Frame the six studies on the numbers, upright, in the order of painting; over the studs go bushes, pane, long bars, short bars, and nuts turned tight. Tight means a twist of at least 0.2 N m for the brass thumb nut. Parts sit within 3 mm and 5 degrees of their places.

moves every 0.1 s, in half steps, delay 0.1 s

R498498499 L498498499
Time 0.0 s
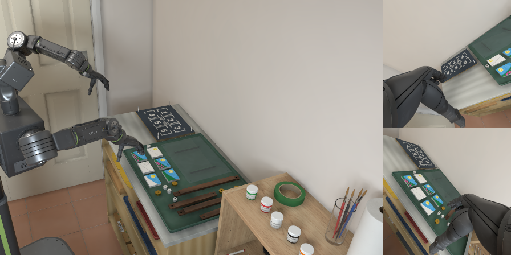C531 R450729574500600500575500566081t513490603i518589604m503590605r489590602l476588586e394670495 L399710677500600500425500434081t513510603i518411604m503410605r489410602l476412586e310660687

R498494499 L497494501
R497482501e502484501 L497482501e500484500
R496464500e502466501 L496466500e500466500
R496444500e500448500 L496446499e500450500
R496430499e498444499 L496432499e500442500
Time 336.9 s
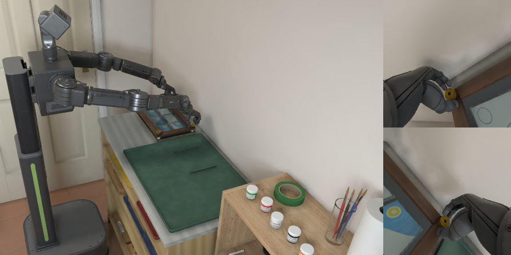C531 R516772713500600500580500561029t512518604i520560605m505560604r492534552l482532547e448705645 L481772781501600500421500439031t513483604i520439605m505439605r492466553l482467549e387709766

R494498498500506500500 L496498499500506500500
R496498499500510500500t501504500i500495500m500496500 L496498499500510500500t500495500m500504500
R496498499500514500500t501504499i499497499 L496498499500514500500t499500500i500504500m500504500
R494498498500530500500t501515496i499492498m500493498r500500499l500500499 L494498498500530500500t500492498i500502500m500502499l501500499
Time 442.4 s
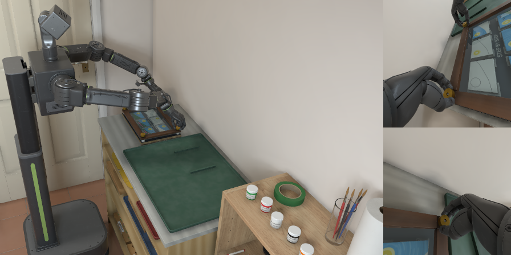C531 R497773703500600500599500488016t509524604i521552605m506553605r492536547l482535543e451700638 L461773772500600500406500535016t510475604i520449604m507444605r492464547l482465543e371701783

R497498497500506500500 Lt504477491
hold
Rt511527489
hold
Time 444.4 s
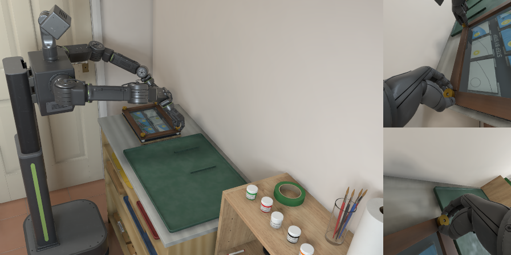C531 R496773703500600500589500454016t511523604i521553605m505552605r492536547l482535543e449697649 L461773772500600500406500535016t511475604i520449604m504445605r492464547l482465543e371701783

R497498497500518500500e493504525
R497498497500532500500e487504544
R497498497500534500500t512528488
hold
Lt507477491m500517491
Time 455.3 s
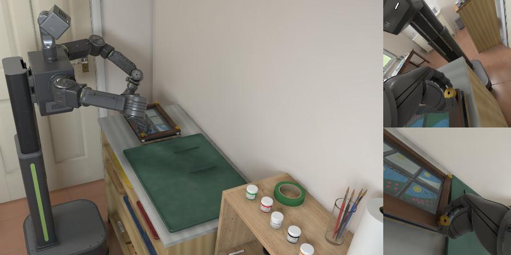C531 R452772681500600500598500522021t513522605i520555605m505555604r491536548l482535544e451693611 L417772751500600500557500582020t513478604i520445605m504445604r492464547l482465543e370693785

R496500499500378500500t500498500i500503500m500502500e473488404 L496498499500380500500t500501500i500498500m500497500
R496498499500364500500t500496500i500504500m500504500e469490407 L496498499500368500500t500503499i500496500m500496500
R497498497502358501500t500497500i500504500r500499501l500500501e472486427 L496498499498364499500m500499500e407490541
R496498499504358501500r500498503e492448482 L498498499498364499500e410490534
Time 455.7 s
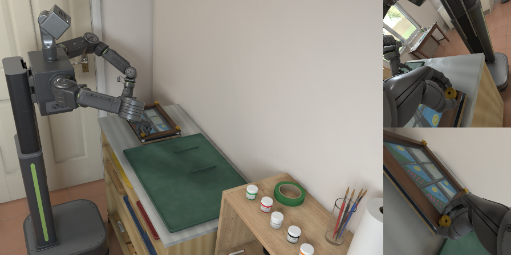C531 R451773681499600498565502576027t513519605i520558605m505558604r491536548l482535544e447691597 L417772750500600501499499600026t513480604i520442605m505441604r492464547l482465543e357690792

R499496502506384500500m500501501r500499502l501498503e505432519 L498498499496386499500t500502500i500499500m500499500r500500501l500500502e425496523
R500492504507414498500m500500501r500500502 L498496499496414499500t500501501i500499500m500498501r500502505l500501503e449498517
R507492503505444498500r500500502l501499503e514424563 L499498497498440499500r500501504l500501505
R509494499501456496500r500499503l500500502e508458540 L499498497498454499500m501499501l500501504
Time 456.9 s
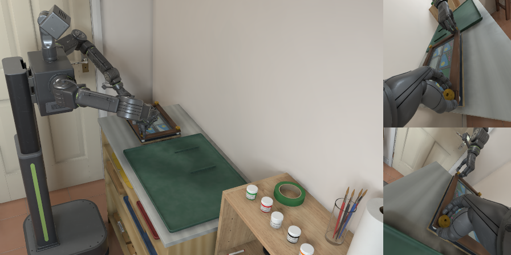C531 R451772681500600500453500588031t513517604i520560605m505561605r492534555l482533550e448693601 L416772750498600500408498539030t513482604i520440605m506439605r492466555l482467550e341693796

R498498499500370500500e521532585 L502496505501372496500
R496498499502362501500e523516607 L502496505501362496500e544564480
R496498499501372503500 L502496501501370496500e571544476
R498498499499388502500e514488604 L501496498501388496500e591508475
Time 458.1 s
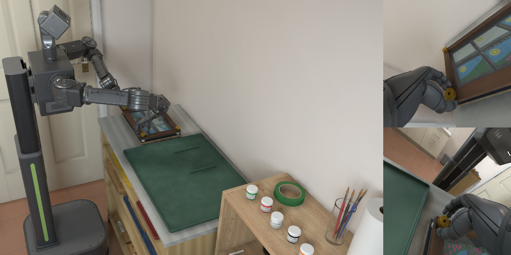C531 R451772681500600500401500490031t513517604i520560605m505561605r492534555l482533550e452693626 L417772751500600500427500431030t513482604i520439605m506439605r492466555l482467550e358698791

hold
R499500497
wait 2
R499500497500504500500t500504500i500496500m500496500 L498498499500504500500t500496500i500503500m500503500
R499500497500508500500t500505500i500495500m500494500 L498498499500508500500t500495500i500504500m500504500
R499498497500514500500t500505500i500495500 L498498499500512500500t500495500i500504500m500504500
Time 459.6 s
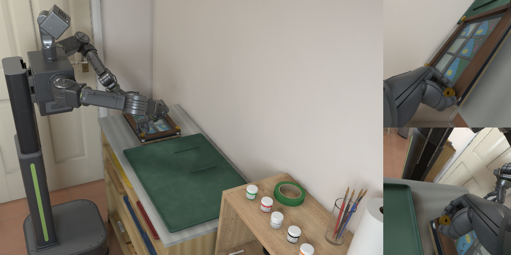C531 R452772681500600499419501559017t512524604i520553604m505554604r492534552l483534547e451691610 L417772750497600501400497502016t515474603i519446604m504445604r492466552l483467547e345692795

R500498500502580501500t503527489i498488496m500488495r500500498l500500498 L502496501498590495500t500473487i498513495r500500498l500500498
R500498500502558501500t502522492i498490497m499490496r500500498 L503496499498564495500t500474488r500500498
R500498500502546501500t502515495i498494498m499493498r500500498l500500498 L501498496499552497500t499475489i499512496m501512495r500500498l500500498
R500498500502540501500t501510498i499496499m500496499r500501498 L501498498498546499500e561428476
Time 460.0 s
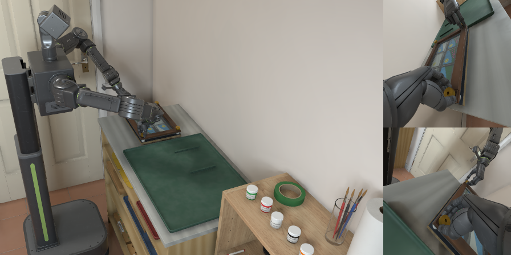C531 R452772681500600500446500584017t512524604i520553605m505554604r492534550l482534545e449691603 L417772750499600500409499542016t515474604i519446604m504445604r492466550l483467545e344687795

R500498500500540500500t501510498m500496499l500501498 L502498501501544498500t499476490i499510497m500511496r500499498l500499499e548446480
R500498500500540500500t501511497r500501499e497492486 L504498501501542498500t501476490i499508497m499510496l500499499
R500498500501542498500t501513496m500495498r500501499 L504498501501546498500t501477491
R500500500500544500500t501511497l500501499 L503498499500548500500t500479492i499508498m500509497r499499499l500499499
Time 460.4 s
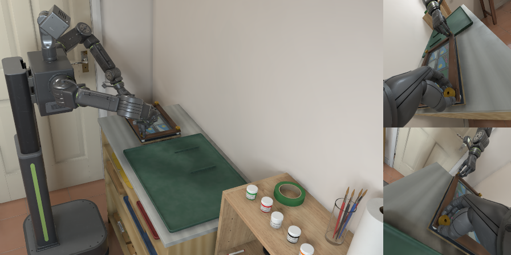C531 R452772681500600500465500594019t513523604i520554605m505555605r492535548l482534543e448688600 L417772751500600501422499563017t513475604i520446604m505445604r492465548l482466544e351679793

R500500500500544500500t501512497i499494498m500494498 L501498498498552499500i499507498
R500500500500546500500t502514496i499493498m499493497r499501499 L501498498498552499500
R498500499500544500500t502516495i498493498m499492497e506438539 L501498498498552499500t499480492r500499499l500499500
R496500500499548502500t502519494i498491498m499491497e505456532 L501496496498556499500e517530496
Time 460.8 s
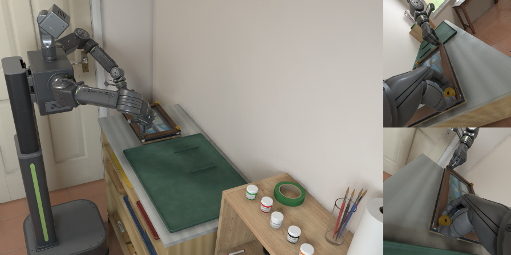C531 R452772681500600500489500599018t513523604i520553605m505554605r491536547l482535542e448683600 L417772751500600501442499581017t513475604i520446604m505445604r491464547l482466543e348688794

R494500500499564502500t502522492i498490497m500490496e486558452 L501498496500576500500
R498500499499584502500t502523491i498489496 L500498496500598500500t499478492i498509497m500510496
R504500495501608498500t503520493i499494497m500492496 L500498496499620502500t499477490i498510496m500511495
R511496494500626496500i500497499m499491497 L500498494499636502500t499475489e603520456
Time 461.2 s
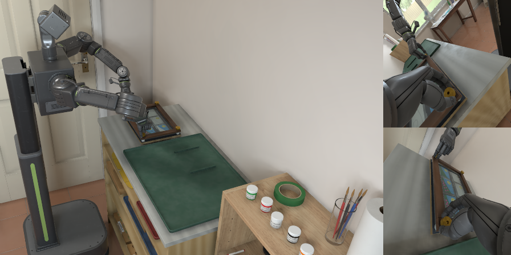C531 R450773682498600499523502597016t510524604i519550604m506555604r491536547l482535542e447686598 L417772751500600501480499598017t514475604i520446604m505445604r492464547l482465543e352692793

R510496495502636494500t505518494 L500498496497638501500
R508498497501640496500t504520493i499492497m499487495e513564550 L500496496497630501500t500472488i499511497m500511495e605492444
R506498496501634496500i498491497e522544577 L500496494499598502500t501471487i499511496m500512495e584484455
R499498497503620499500t500520493i498490497m500488496e539478616 L500496494501560503500m499513494
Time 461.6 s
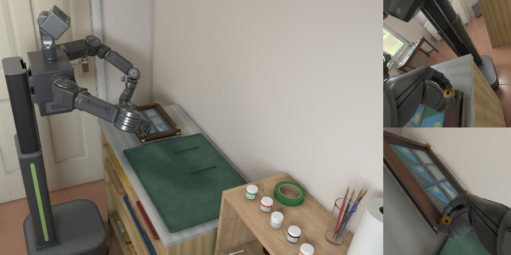C531 R452772682499600499581502558016t515525604i520552605m504554605r491536547l482535542e446701596 L417772751501600500549500587016t512475603i520447604m505445604r492464547l482465543e366695787

R500498496501590498500t499519493i498491497m500490496e538440618 Lt501473488
R500496496499554497500t498518494 Lt501475489i498510496m499512495
Rt500516495i499492498m501491497 L497496497500504500500t500476490i498510497
Rt499512497i499494499m501493498 L498496495
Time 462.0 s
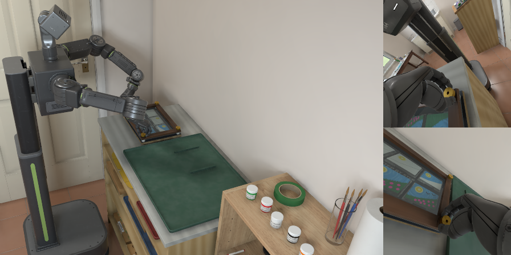C531 R452772682500600500599500514016t513525604i520552605m505555605r491536547l482535542e451696613 L417772751500600500564500577016t512474603i520446604m505445604r492464547l482465543e372693783

Rt499509498i499496499m501494498
hold
R498500495500500500500t498507498i499498499m500495498 Lt500478491m500511495
R498498495500496500500t499505499i500498499m500497499 L498498495500496500500t500484495i499507498m500508497
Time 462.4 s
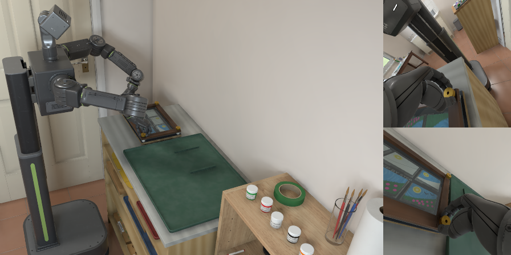C531 R452772682500600500599500513018t513524604i520553605m506555605r491536547l482535542e451695614 L417772751500600500564500576017t512475603i520446604m505444604r492464547l482465543e372693783

R498498495500482500500t500502500i500499500m500499500e499490487 L498496495502482501500t500495499i500502500m500502500
R500496494500462500500t500499500i500500501m500501500 L498496495502462501500t500501500i500499500m500499500
R500498496499426502500t500499500i500501500m500501500 L500496496502428501500i500498500e455496528
R499498497499394502500t499498500i500502500m500502500e479482410 L500498496500398500500t500501500i500498500m500498500
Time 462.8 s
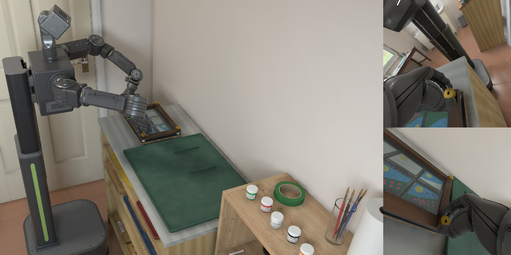C531 R452772681500600500596500529021t514522605i520554606m506556606r491536547l482535542e451693610 L417772750500600501551500586021t512478604i520445605m505443605r492464547l482465543e369693785

R499500497499370502500t499498500i500502500m500503500e468496398 L499498497500376500500t500501500i500497500m500497500
R497498497502360501500t498496500i500507500m500505500r500500501l500500501e466496404 L499498497498366499500t501502500i500497500m500496500e406496545
R497498497502356501500m500503500r500499503l500499503 L498498499498362499500t501502499i500498500m500499500
R496496499506362500500t499498500r500498506l501498505e495444490 L498498499498368499500e414490534
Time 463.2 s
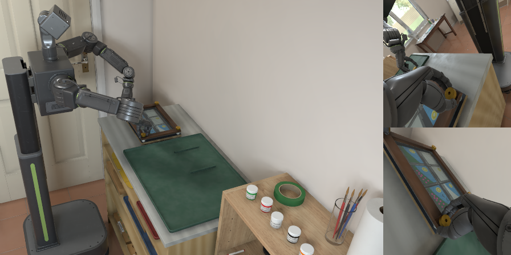C531 R452773681499600497554503584029t513518605i520560606m506560605r491535548l481535543e447691597 L417772750499600501484499599027t512480604i520441605m505440605r492464547l482465543e356691792

R497494501506390500500i500502500r500500504l500499503 L498496499497394497500
R502494505509420499500m500501500r500500502l501498503e514418559 L500496500497424497500t500502500i500499500r500500501l500500502e459490512
R507494503505446498500i500499500r500500502l501499503e513434556 L499496497499446497500t500502501m500499500r500502505l500502504
R508496501503458497500e507482522 L499498497500456500500i500498500r500501504l501503504e492482499
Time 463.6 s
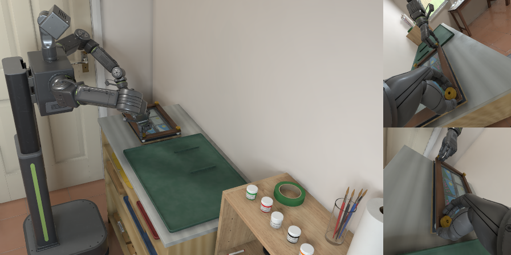C531 R451772681499600499503501600031t513518605i520561606m506561605r491535552l482533548e448679602 L417772750500600500439500579028t512481603i520441605m505441605r492464549l482465545e347688795

R504496500501460498500 L499498497500460500500r500502505l501502504
R498498499500460500500r500500502l500500501 L497498497500460500500r500501504l500500502e503480499
R494498498500454500500e493576463 L497498497500458500500r500501504l500500502e493496502
R494498498502440501500 L496498494498446499500r500500502
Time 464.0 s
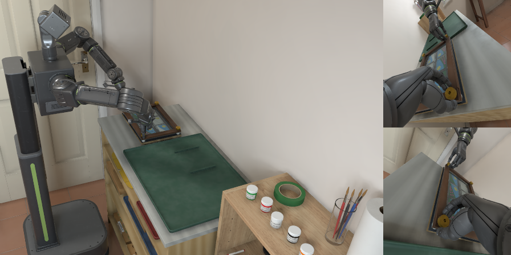C531 R452772681500600499485501599031t513518605i520561606m506561605r491534554l482532550e448682601 L417772750500600501424499566030t512482604i520439605m505440605r492466554l482467548e347686795

R496498499502426501500 L497500497498432499500r500500501l500500501
R496496499502414501500 L500498500500418500500l500500501e450586507
R496496499502396501500 L501498503501398498500
R496498499502380501500 L502498507501380498500e488584493
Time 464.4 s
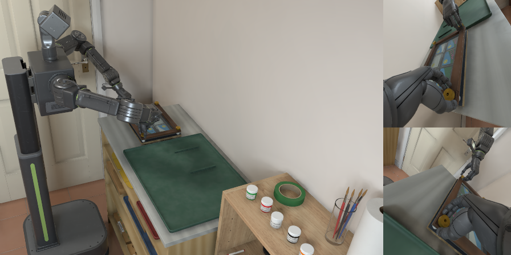C531 R452772681500600499448501585031t513518605i520561606m506561605r491534555l482532550e448693599 L417772749498600500406498535030t512482604i520439605m505440605r492466555l482467550e342692796

R498500499502366501500e524518599 L502496505501366496500e527564487
R498500499500364500500e523504612 L503496503502364494500
R498498499500376500500e520486615 L504494501502378494500e574538475
R498496499500394500500e512472608 L501498496501396496500e603490471
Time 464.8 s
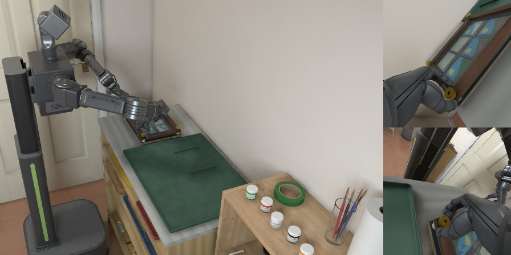C531 R452772681500600501403500524031t513518605i520561606m506561605r491534555l482532550e452696616 L417772750499600499409499459030t512482604i520439605m505440605r492466555l482467550e345705794

R498496499498422499500 L499496497503426499500e602448475
R499498497498454499500 L498498499502456501500
L497498503504478501500
hold
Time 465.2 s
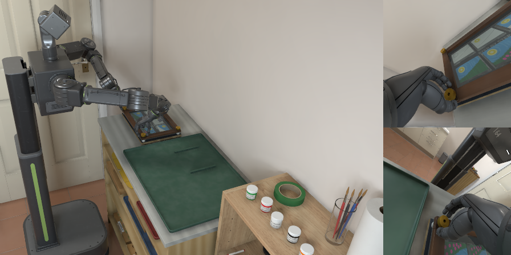C531 R452772681499600500400499490031t513518605i520561606m506561605r491534555l482532550e452693626 L418772750500600499426500432030t512482604i520439605m505440605r492466555l482467550e357699791

hold
R498498499
Rt500505500i500496500m500497500 L498498499500502500500t500497500i500502500m500502500
R501498498500504500500t500507500i500494500m500495500 L498498499500506500500t500496500i500504500m500504500e505488498
R499498497500508500500i500494500m500495500 L498498499500510500500t500496500e502484501
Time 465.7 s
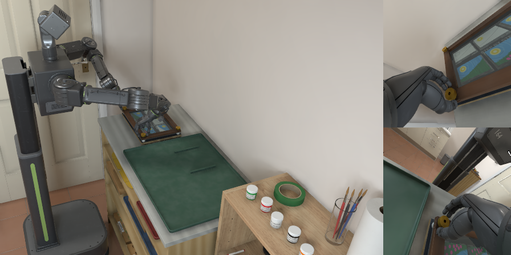C531 R452772681500600500401500490027t513520605i520559606m506560605r491534555l482532550e452693626 L417772750500600500427500431028t513481604i520440605m505441605r492466555l482467550e358699791

R499498497500514500500t500502500i500499500m499500500 L498498499500514500500t500499500i500504500m500504500e499482502
R496500499500518500500t501510497i499496499m500497499r500500499 L498498499500518500500t500501500i500501500m500501500
R498500499500528500500t502515495i499494498m500495498r500500498l501500498e499496485 L498498499500528500500t501491498i499502499m500503499r500500499l501500499
R496500499500544500500t501510497i499497499m500497499 L498500499500546500500t502479494i499508498m500507497r500500498l501500498
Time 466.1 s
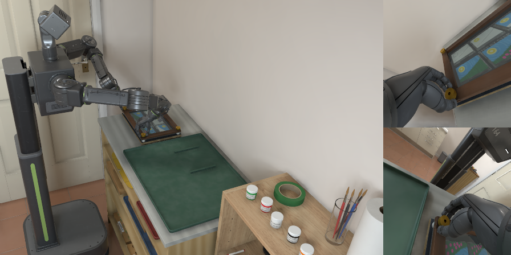C531 R452772681500600500400500497020t512523605i520554605m505556605r491534555l482532550e452693624 L417772750500600500422500437024t513480604i520444605m505445605r492466555l482467550e357696791

R496498499501576498500t501512496i499496498m500497498r500500498 L498500499500580500500t503468487i498513496m499513494r500500497
R496498500501604498500t502517495i499493498m499494498r500500498l501500498 L498500499500612500500t503468486i498513496m499513494l501500498
R497498501500622500500t503523492i499491497m499492497r500500498 L498498499500636500500t503468486i498515495m500513495r500500498l501500498e422474524
R497498501502626501500t505530487i498487495m499489495r500500498l500500498 L498498499498640499500r500500498e445472515
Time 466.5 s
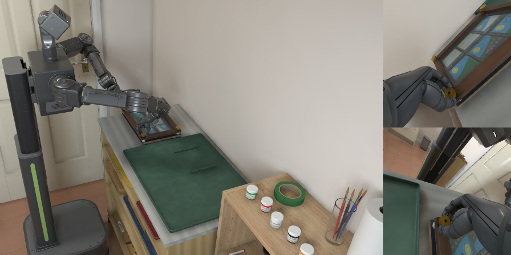C531 R452772681501600499407501537018t512523604i520553605m505555604r491534552l483532547e451692613 L417772750499600500403499476017t513476604i519446604m504447603r492466553l483467547e348692795

R499498502502606501500t505533485i498486495m500488495r500500498l500500498 L500498500497618497500r500500498l500500498e469476509
R497496501502580501500t505532485r500500498e487490446 L500498500498588495500t503471487r500500498l500500498
R497496501502558501500t504531486i498487495r500500498l500501498 L501498498498564495500t503475490i498512496m499511495r500500498
R497498501502546501500t504527488i498488496m499489496r500501498e491504469 L499498497499552497500t503479492i498510497m499509496r500500498l500499498
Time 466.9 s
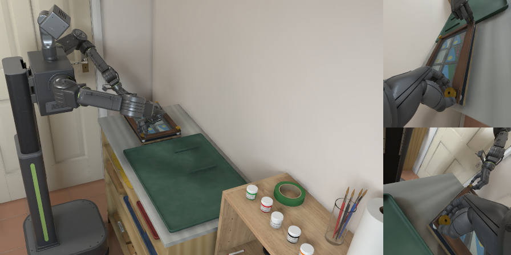C531 R452772681500600499438501578017t512525604i520553605m505555604r492534550l482533545e449690604 L417772750499600500406499533017t512476604i520446605m506446604r492467551l483467545e343689796

R497498501502542501500t503523491i498491497m499492497r500501498 L499498497498546499500t502482494i499508498m499508497r500499498e566424474
R497498501502540501500t503519493i499493498m500494498l500501499 L499498502500544500500t502483495m500507498e551444479
R497498501500544500500t502514496i499495499m500496499r500501499e493492484 L502500501503548499500t502484495i499507498m500506498l500499499e517500496
R499498502501552498500t502513496i499496499m500497499 L500500500503556499500t502485496r499499499
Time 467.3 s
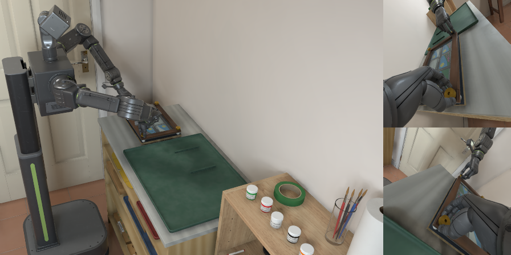C531 R452772681499600500462500592017t512524604i520553605m505555604r492535548l482534543e448689599 L417772750499600500420500560018t513476604i520446605m504446604r492466548l482466544e351679793

R499498502499560497500t501511497r500501499l500501499e499466502 L498500499500566500500t501486496m500505498
R497498501500564500500e501460509 L497498501498572499500t500481494i499508498m500506498l500499500
R495500502499568502500t502516495i499493497m500494497e494504483 L498498499496580499500t500478492i499510497m500508497r500499499
R495500502501580503500t503524491i498489496m500491496 L498500499498594499500t500476491i499513496m500510496
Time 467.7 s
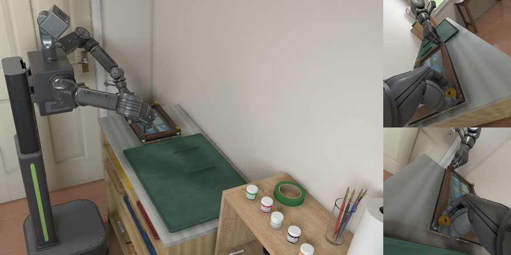C531 R452772681501600499492501600018t512524604i520554605m505556604r492536547l482535542e447684599 L417772750500600501445499583018t514476604i519445605m504447604r491465547l482465543e349690794

R498500499500594500500t504528488i498488495m500489495 L497500497498606499500t500478492i499513496
R503498499501612498500t506531486i498488496m500487495 L496500499500622500500t500480492i498512496m500509496r500499500e581530469
R504496500501626496500t508531486 L496500499500634500500t500481493i498511496m500507497e600518457
R504496500501636496500t508531486i498486495m499484494 L496500500500636500500t500483494i498509497m501506497
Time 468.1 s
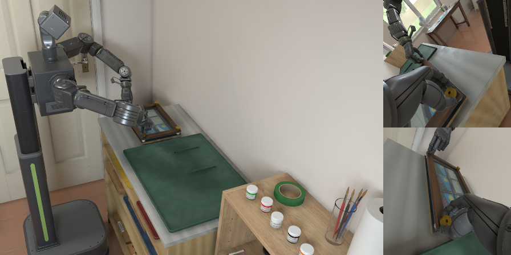C531 R451773681498600498540502591016t510525603i520552604m505556604r492536547l482535542e444697592 L417772750500600501499499600017t513476604i520445605m504447604r492464547l482465543e358695791

R504498500502640494500t507529487i498486495m499485494e514564559 L497498501499626502500t500484495e602492447
R503498499501630496500t505525490i498488496m499488496e525538580 L497498501499594502500t501482494
R497498503501612498500t503521492i498490497m500491497e542472615 L497498501499556502500t502479493i499510497m500509497e551482468
R498498499501586498500t501516495i498493498m500494498e543424622 Lt502478492i499511496m499510496
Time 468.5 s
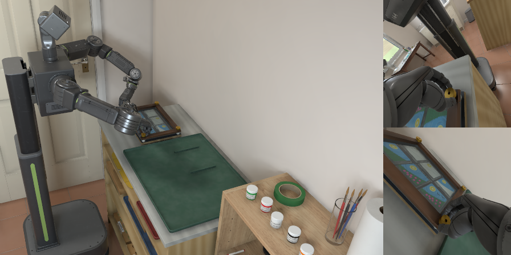C531 R452772681499600500587501549016t514525604i520553605m505555604r492536547l482535542e446704598 L417772750500600500555500583018t512476604i519446605m505446604r492464547l482465543e369694785

R501498498499554497500t501512497i499495499m501495499e534418596 Lt502477492
R501496496497528497500t502510498i499496499m501495499 Lt502478492
Rt503510497m500495498 Lm500509496
R500498496t503509497i499497499m500496498
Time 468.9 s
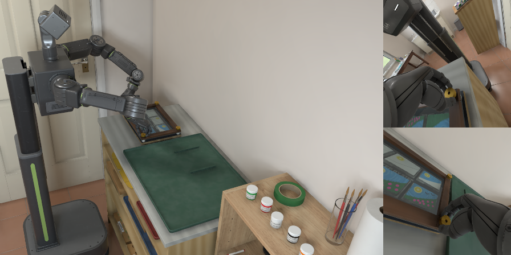C531 R452772681500600501599500514018t512524604i520553605m505556605r492536547l482535542e451694614 L417772750500600499564501577017t512476604i520446605m504447604r492464547l482465543e372693783

Rt502508498i499497499 Lt502479493
R499498497498500499500t501508498m500497499 Lt502483494i499508497m500507497
R499498497498488499500t500503500i500499500m500499500 L496498499501486498500t501494498i499503499m500503499
R500498496500468500500t499500500i500501500m500501500 L497498497501468498500t500501500i500499500m500499500
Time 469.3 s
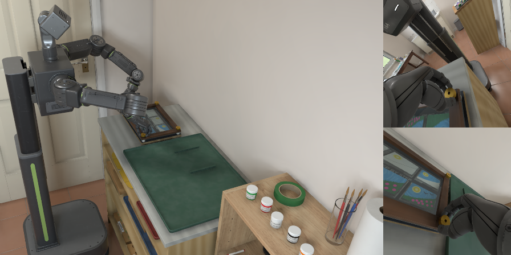C531 R452772681500600500599500513019t513523604i520554605m505555604r492536547l482535542e452694614 L417772750500600500564501577017t512476604i520446605m504446604r492464547l482465543e372693783

R500498496500434500500t499499500m500502500 L497498497500434500500t500501500i500499500m500499500
R499500497500400500500t499499500i500502500m500503500e478496412 L499500497500402500500t500501500i500498500m500498500e441496535
R499500497500374500500t499498500i500502500m500503500e470494399 L499500497500378500500t501501500i500497500m500498500
R499498497500362500500t499497499i500504500m500504500e468494404 L499498497500366500500t501503500i500496500m500497500
